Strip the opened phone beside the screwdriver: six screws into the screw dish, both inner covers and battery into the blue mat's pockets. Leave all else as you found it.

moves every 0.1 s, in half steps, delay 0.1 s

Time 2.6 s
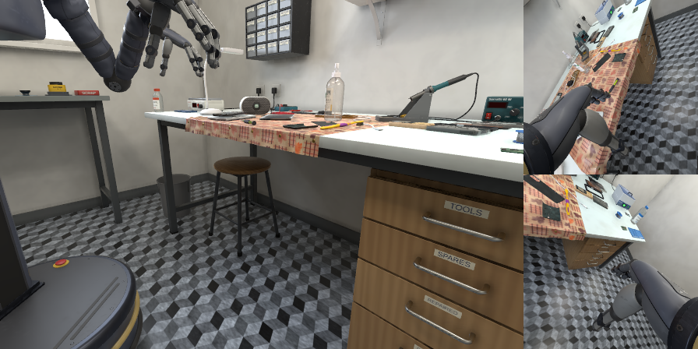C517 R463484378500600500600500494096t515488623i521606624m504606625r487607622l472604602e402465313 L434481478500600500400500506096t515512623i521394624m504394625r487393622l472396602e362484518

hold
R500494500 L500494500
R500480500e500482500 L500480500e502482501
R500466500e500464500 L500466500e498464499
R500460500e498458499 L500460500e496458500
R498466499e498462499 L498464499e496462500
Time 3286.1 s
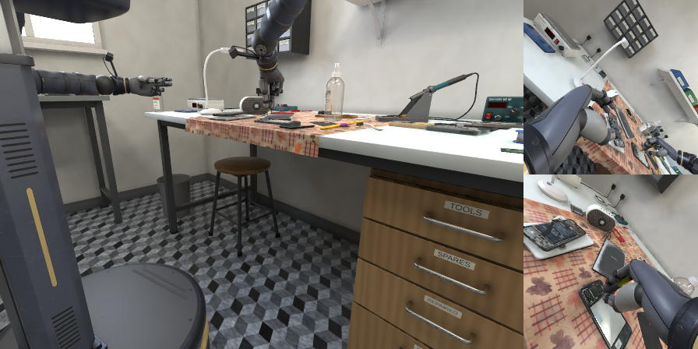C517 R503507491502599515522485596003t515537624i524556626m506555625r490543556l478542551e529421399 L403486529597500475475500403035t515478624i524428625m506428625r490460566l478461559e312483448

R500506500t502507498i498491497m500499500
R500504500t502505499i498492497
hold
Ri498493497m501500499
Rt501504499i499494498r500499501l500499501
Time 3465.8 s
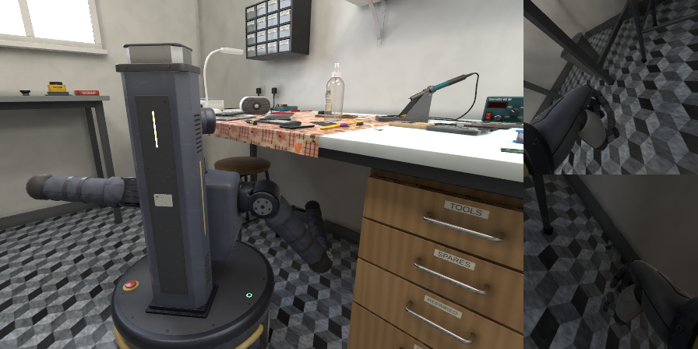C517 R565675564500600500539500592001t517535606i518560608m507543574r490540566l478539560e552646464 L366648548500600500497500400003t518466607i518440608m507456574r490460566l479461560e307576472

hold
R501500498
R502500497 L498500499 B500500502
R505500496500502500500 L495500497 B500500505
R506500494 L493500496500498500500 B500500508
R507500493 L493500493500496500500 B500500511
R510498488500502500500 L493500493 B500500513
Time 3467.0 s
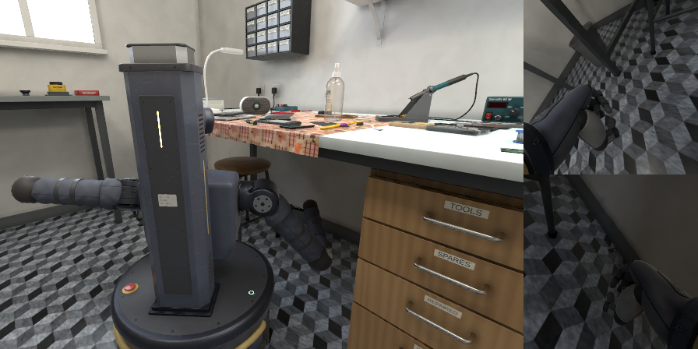C517 R563675567500600500537500593001t517535606i518560608m507543574r490540566l478539560e553645466 L357648540500600501507501400003t518466607i518440608m507456574r490460566l479461560e305574459

R529500469500508500500 L496500495 B500500522
R533500467500508500500 L497500498 B500500522
R535500463500508500500 L497500498 B500500522
R535500463498508499500 B500500523
R537500464498508499500 B500500523
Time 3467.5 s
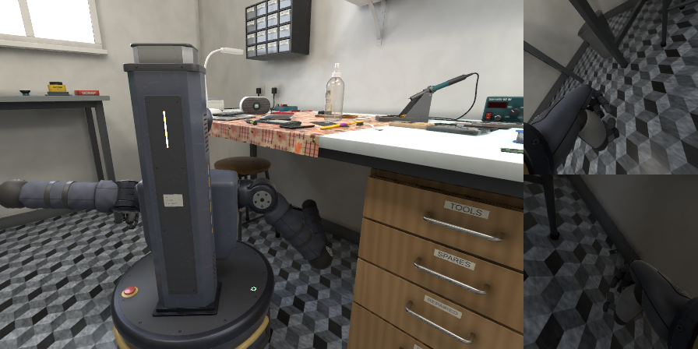C517 R561675568500600501536500593001t517535606i518560608m507543574r490540566l478539560e553644467 L348648531500600500516501401003t518466607i518440608m507456574r490460566l479461560e305573446

R537500464500510500500 B500500523
R538500463500510500500 B500500522
R537500462500508500500 B500500521
R535500463500508500500 L502500501 B500500520
R534500465500508500500 L502500504 B500500519
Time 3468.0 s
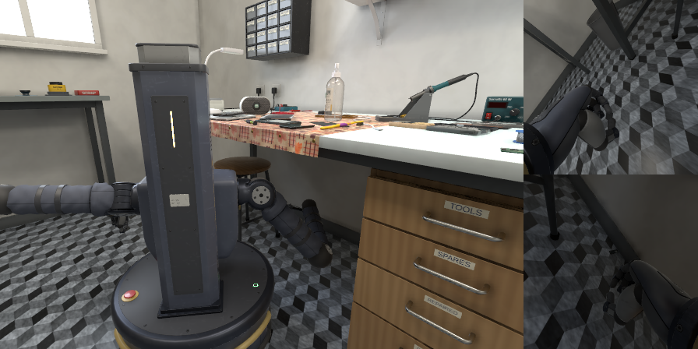C517 R561675568500600500536500593001t517535606i518560608m507543574r490540566l478539560e552642467 L341648522500600500524501403003t518466607i518440608m507456574r490460566l479461560e306573434

R533500467500508500500 L502500504 B500500517
R532500468500508500500 L502500504 B500500515
R528500471498508499500 L504498505500502500500 B500500513
R525500476498506499500 L505498508 B500500511
R521500478500504500500 L505500508500502500500 B500500509
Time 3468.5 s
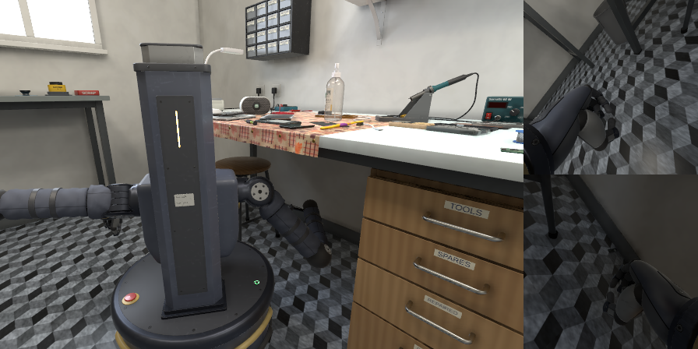C517 R563675567500600500537500593001t517535606i518560608m507543574r490540566l478539560e551641465 L337648517500600500530501405003t518466607i518440608m507456574r490460566l479461560e306574426

R519500481500504500500 L506500506 B500500507
R514500485500504500500 L506500506500502500500 B500500505
R509502489 L505500508
R507500493500502500500 L505500508500502500500
R506500490 L506500506 B502500500
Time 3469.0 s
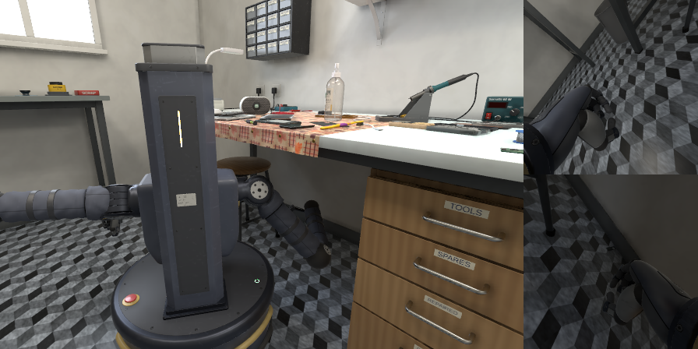C517 R564675565500600500538500592001t517535606i518560608m507543574r490540566l478539560e551641464 L337648516500600500531500405003t518466607i518440608m507456574r490460566l479461560e306575425

R506500487500502500500 L502500504500502500500 B504500500
R505502489 L501500503 B505500499
R502500489 B506500499
R501500487 B507500500
R504500483 B508500500
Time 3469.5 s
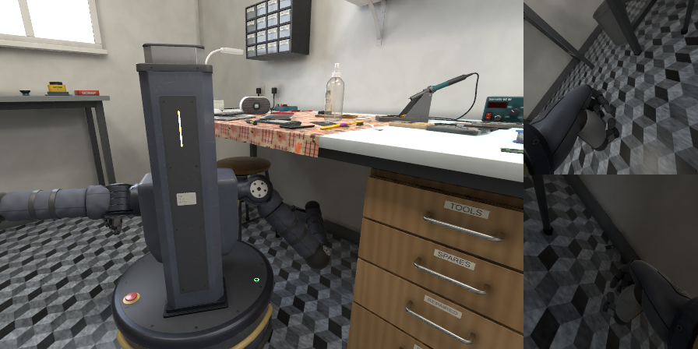C517 R565675564500600500539500592001t517535606i518560608m507543574r490540566l478539560e549641463 L337648519500600500529501404003t518466607i518440608m507456574r490460566l479461560e305576429

R505500482 B509500500
R505500482 B509500500
R505500482 B510500500
R503500481 B510500500
R503500481 B510500500
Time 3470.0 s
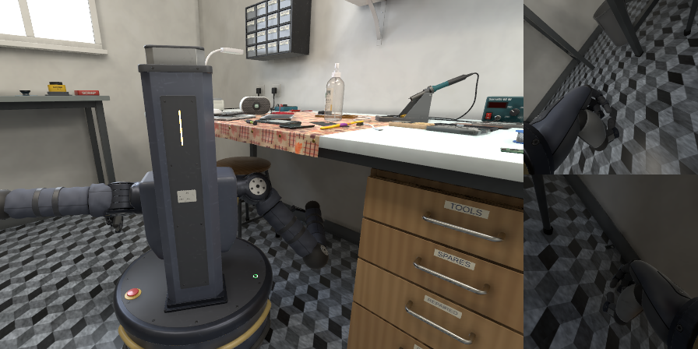C517 R566675564500600500539500592001t517535606i518560608m507543574r490540566l478539560e548640463 L336648524500600500529501404003t518466607i518440608m507456574r490460566l479461560e304576433

R505500482 B510500500
R505500482 B509500500
R504500483 B509500500
R503500485 B508500500
R501500487 B507500500
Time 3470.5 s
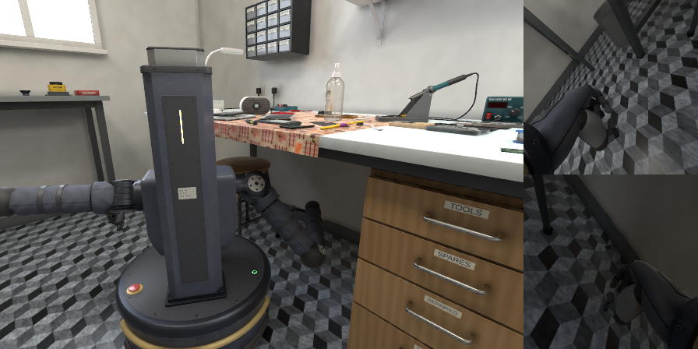C517 R566675564500600500539500592001t517535606i518560608m507543574r490540566l478539560e545640463 L335648529500600500529501404003t518466607i518440608m507456574r490460566l479461560e303576439

R503500488 B505500500
R503500492 B504500500
R502500494 B503500500
hold
hold
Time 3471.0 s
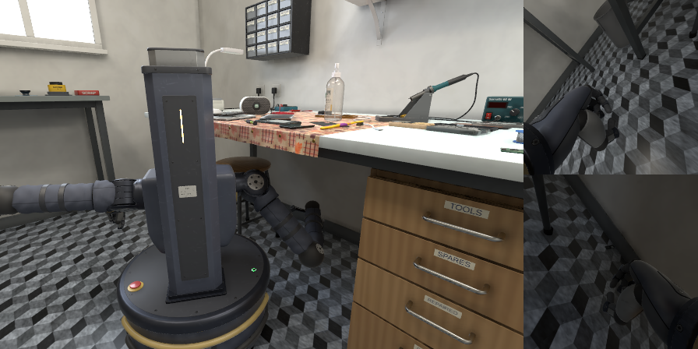C517 R565675564500600500539500592001t517535606i518560608m507543574r490540566l478539560e544639463 L334648532500600500529500404003t518466607i518440608m507456574r490460566l479461560e302576441

hold
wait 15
R501500498
R502500497 L498500499 B500500503
R503500495500502500500 L498500496 B500500506
R506500494 L495500492500498500500 B500500509
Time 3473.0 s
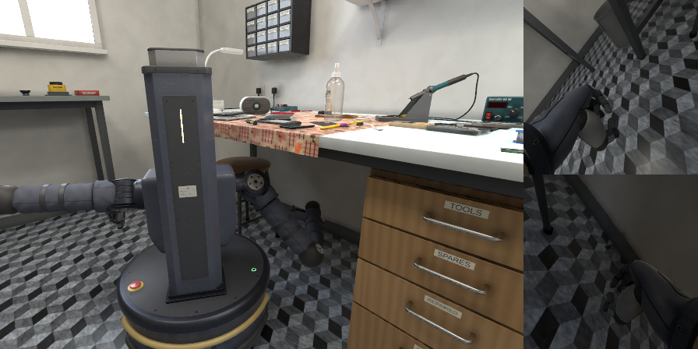C517 R566675564500600500539500592001t517535606i518560608m507543574r490540566l478539560e544639463 L334648532500600500530501404003t518466607i518440608m507456574r490460566l479461560e302576441

R509500489500502500500 L494500491500496500500 B500500511
R511500486500504500500 L494500491 B500500513
R514500483500504500500 L495500492500498500500 B500500516
R519500479500504500500 L495500492 B500500518
R522500474500506500500 L495500492500498500500 B500500519
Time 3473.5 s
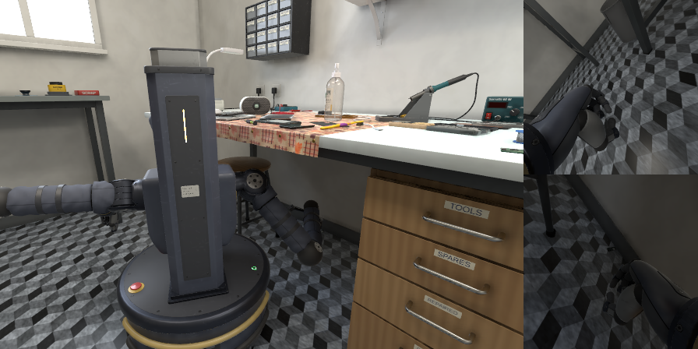C517 R563675566500600500538500593001t517535606i518560608m507543574r490540566l478539560e543639465 L329648525500600500536501407003t518466607i518440608m507456574r490460566l479461560e304574433

R524500470500508500500 L497500493 B500500520
R527500470500508500500 L499500494 B500500521
R529500466500508500500 L498500496500498500500 B500500522
R530500465500508500500 L498500496 B500500523
R531500463500508500500 B500500523
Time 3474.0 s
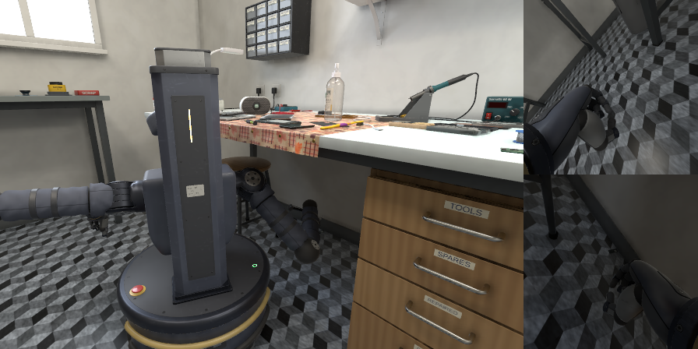C517 R562675568500600501537500593001t517535606i518560608m507543574r490540566l478539560e540638467 L324648514500600500545501410003t518466607i518440608m507456574r490460566l479461560e308573420

R531500463500508500500 B500500522
R532500461500508500500 B500500521
R531500463500508500500 L501498503 B500500520
R530500465498508499500 B500500519
R529500466498508499500 L501500506500502500500 B500500517
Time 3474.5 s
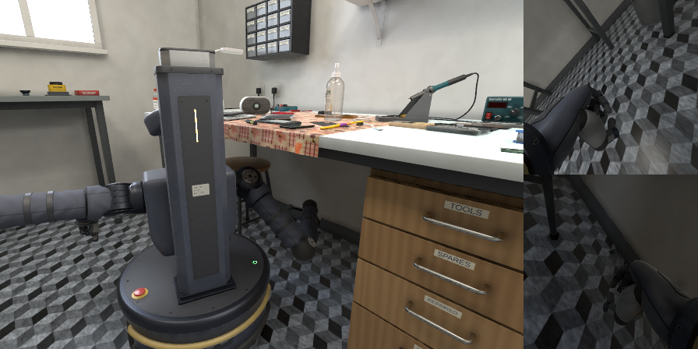C517 R562675568500600501536499593001t517535606i518560608m507543574r490540566l478539560e537635467 L320648504500600500552501415003t518466607i518440608m507456574r490460566l479461560e312573409

R528500468500508500500 L501500506 B500500515
R526500471500508500500 L503500507 B500500512
R521500475500506500500 L503500509500502500500 B500500510
R519500479500504500500 L503500509 B500500508
R514500483500504500500 L502500508500502500500 B500500505
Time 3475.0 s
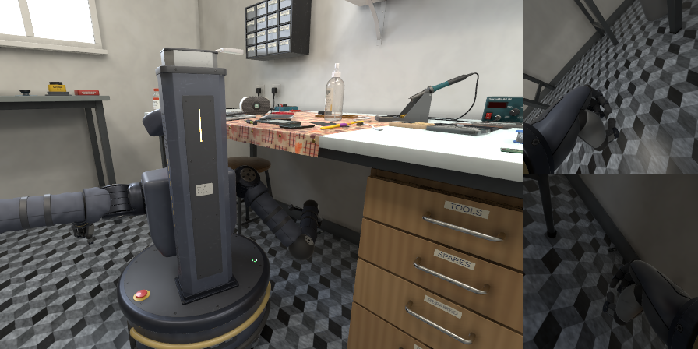C517 R564675566500600500538500593001t517535606i518560608m507543574r490540566l478539560e535634467 L318648499499600500555501417003t518466607i518440608m507456574r490460566l479461560e314574404

R510500488 L503500509500502500500
R509500489500502500500 L503500509500502500500 B501500500
R509500487 L503500507500502500500 B503500500
R508500484 L501500506500502500500 B506500500
R509500482 B509500500
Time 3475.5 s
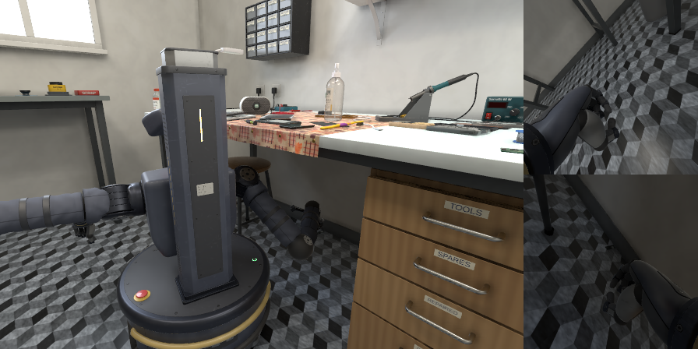C517 R565675564500600500539500592001t517535606i518560608m507543574r490540566l478539560e534632465 L318648501499600500555501416003t518466607i518440608m507456574r490460566l479461560e313576405

R512500482 B511500500
R513500480 B513500500
R513500475 B514500500
R512500474 B514500500
R513500475 B514500499
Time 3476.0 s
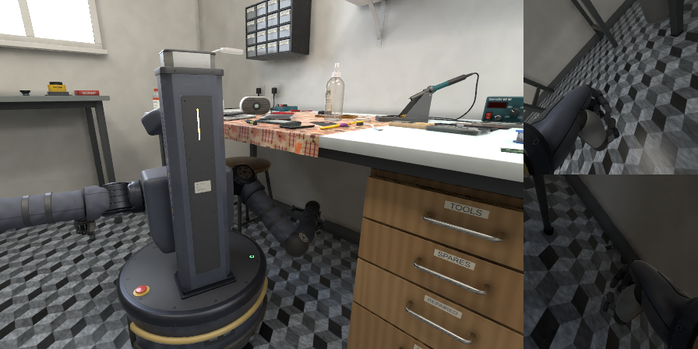C517 R566675564500600500539500592001t517535606i518560608m507543574r490540566l478539560e530630467 L315648507499600500554501416003t518466607i518440608m507456574r490460566l479461560e309576411

R513500475 B514500499
R512500477 B513500500
R510500480 B512500500
R508500484 B510500500
R506500487 B507500500
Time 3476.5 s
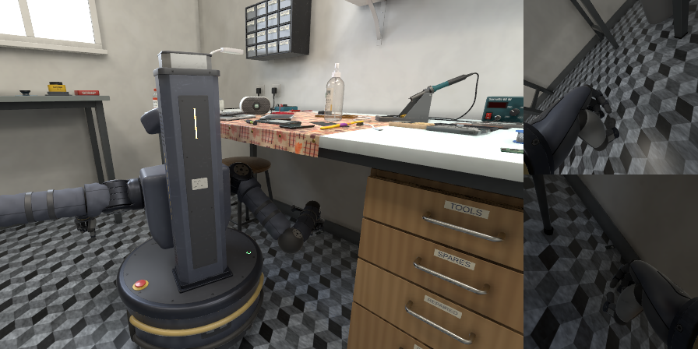C517 R566675564500600500539500592001t517535606i518560608m507543574r490540566l478539560e525628469 L312648513499600500554501416003t518466607i518440608m507456574r490460566l479461560e306576417

R504500493 B504500500
R502500497
hold
hold
hold
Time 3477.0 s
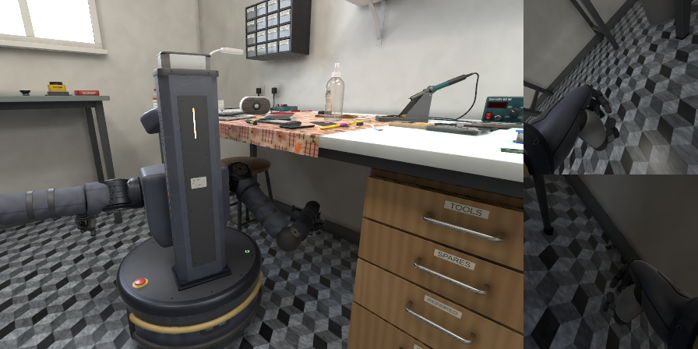C517 R566675564500600500539500592001t517535606i518560608m507543574r490540566l478539560e523627469 L311648515499600500554501416003t518466607i518440608m507456574r490460566l479461560e305576419

R500500500t503501501i500502501m500500501
Rt521511503i498518509m499499511r500500502l500500501
Rt540527496i499550509m497525543r499507531l500499511
Rt543542484i506572493m496577546r494546554l493519539
Rt526550471i507560483m499607513r493591537l484560539
Rt501545470i509534481m501585484r494594503l480582512
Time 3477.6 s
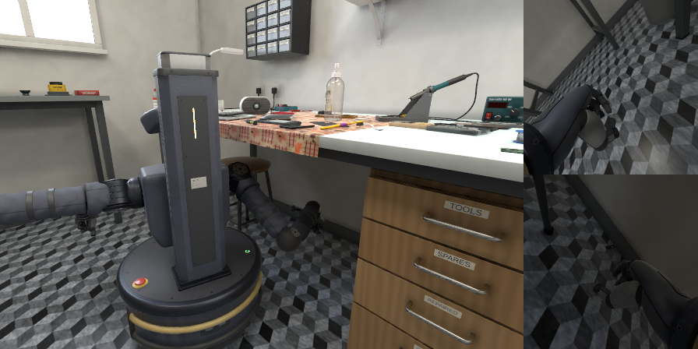C517 R566675564500600500539500592015t556558605i517608618m504567619r489547599l479539575e523627469 L311648515499600500554501416003t518466607i518440608m507456574r490460566l479461560e305576419

Rt489530478r495560479l485562490
Rt496512488i503501498m501505496r500513491l496524487
Rt499498503i502493507m500481514r501494504l500506494
Rt496488513i502484513m500424519r503454518l503484510
Rt485482519i503479516m501395480r506412495l511441510
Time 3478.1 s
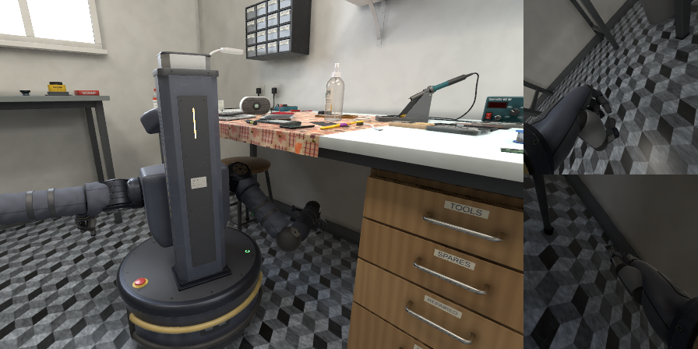C517 R566675564500600500539500592025t561602574i527639601m505645609r483635606l459617590e523627469 L311648515499600500554501416003t518466607i518440608m507456574r490460566l479461560e305576419

Rt475481515i502478514m501416446r506412456l518420480
Rt479489508r503448441l515441455
Rt487496501i500492504r501486460l510478456
Rt496497500i499495502m500500493r501499487l503499482
Rt499497502m500501495r500501494l501500495
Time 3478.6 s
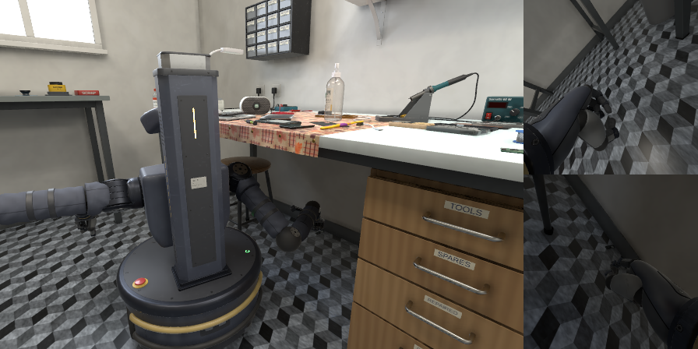C517 R566675564500600500539500592000t534581594i529613620m506539569r490537565l478537561e523627469 L311648515499600500554501416003t518466607i518440608m507456574r490460566l479461560e305576419

R506506513501502498500t500497501r500501496l500501497e496520514
R513520542504508498500r500500498l500500498e490552546
R521532563505514496500r500500499l500500499e492560564
R525536568506516494500
R525534568507516493500
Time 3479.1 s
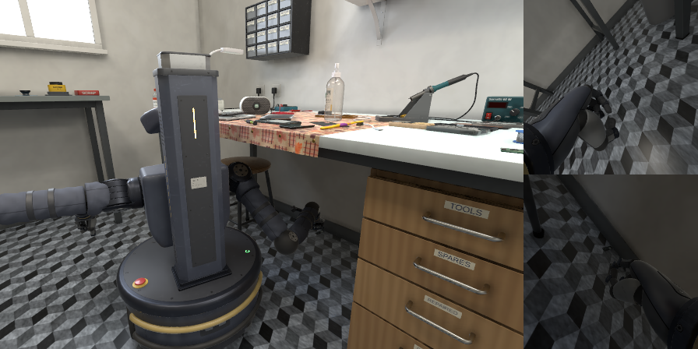C517 R568679572502600503544497590000t533578595i528610621m506540564r490537559l478537555e522635478 L311648515499600500554501416003t518466607i518440608m507456574r490460566l479461560e305576419

R524534570507514493500
R522534569506514494500
R522534569506516494500
R522534569507516493500
R525534568507514493500
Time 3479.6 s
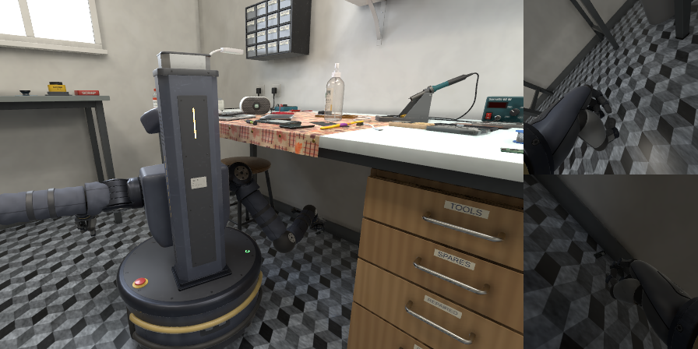C517 R575689591507599508557489582000t533578595i528610621m506540564r490538559l478537555e522646497 L311648515499600500554501416003t518466607i518440608m507456574r490460566l479461560e305576419

R523534565506512494500
R518532554503510495500
R515530543502506497500
R513526535
R511524531
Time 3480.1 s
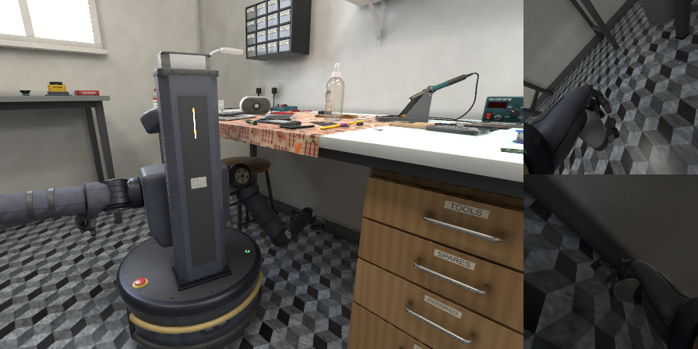C517 R581698608513599511564483575000t533578595i528610621m506540564r490538559l478537555e520650515 L311648515499600500554501416003t518466607i518440608m507456574r490460566l479461560e305576419

R511524531
R509526530
R510526528
R509520523
R504508512
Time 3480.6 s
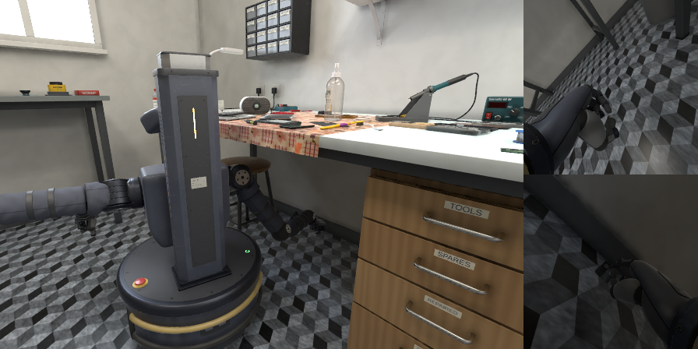C517 R584705616513599511564483575000t533578595i528610621m506540564r490538559l478537555e521649526 L311648515499600500554501416003t518466607i518440608m507456574r490460566l479461560e305576419

hold
hold
hold
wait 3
R501508503
R501516506
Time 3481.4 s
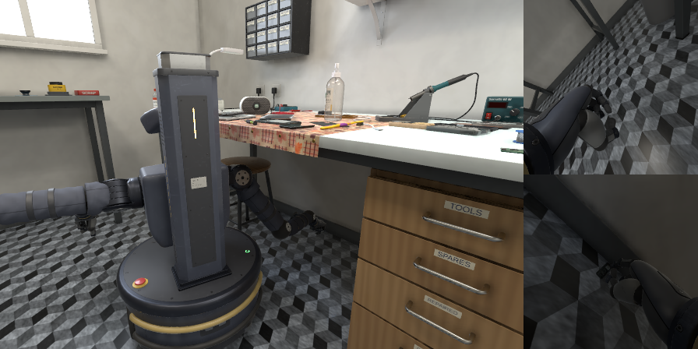C517 R585707618513599511564483575000t533578595i528610621m506540564r490538559l478537555e521648528 L311648515499600500554501416003t518466607i518440608m507456574r490460566l479461560e305576419

R502518508
R502518508
R500514507
R501512506
R501508503
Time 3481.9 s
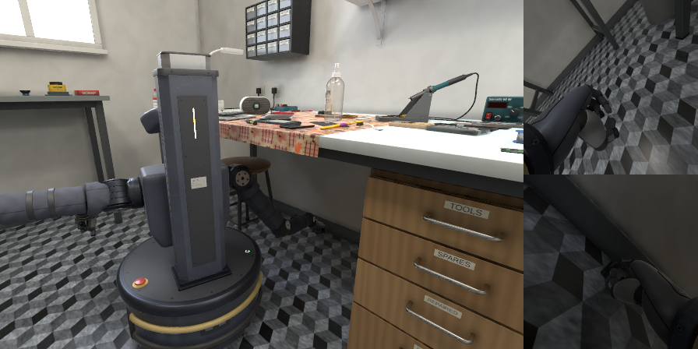C517 R585711620513599511564483575000t533578595i528610621m506540564r490538559l478537555e521648532 L311648515499600500554501416003t518466607i518440608m507456574r490460566l479461560e305576419

R499506502
R500506500
R500506500
hold
hold
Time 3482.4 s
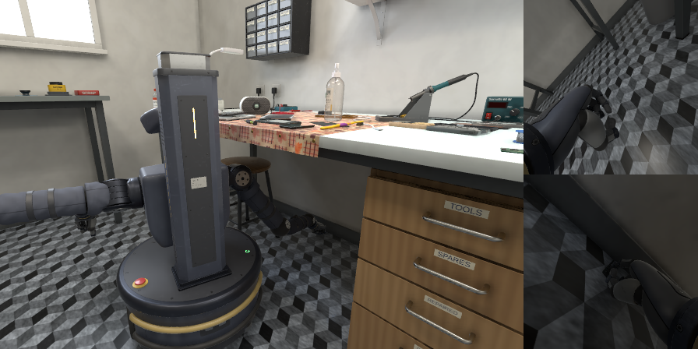C517 R585713620513598512564483575000t533578595i528610621m506540564r490538559l478537555e520648533 L311648515499600500554501416003t518466607i518440608m507456574r490460566l479461560e305576419

Ri501499501
R501504498
hold
hold
hold
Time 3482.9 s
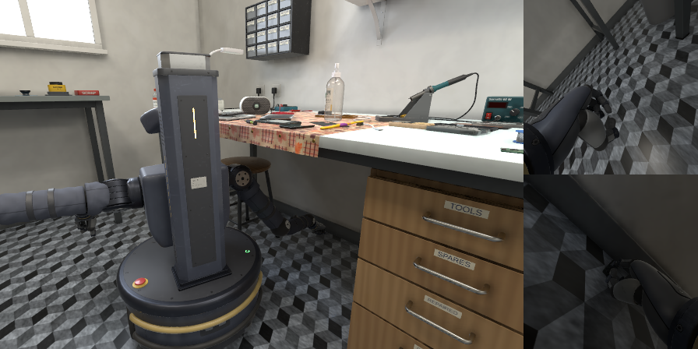C517 R585713620513598512564482575000t533578595i529612621m506540564r490538559l478537555e520648533 L311648515500600500554501416003t518466607i518440608m507456574r490460566l479461560e305576419

R496504495
R491504492
R490502489
R490502489
R489504488i499497501
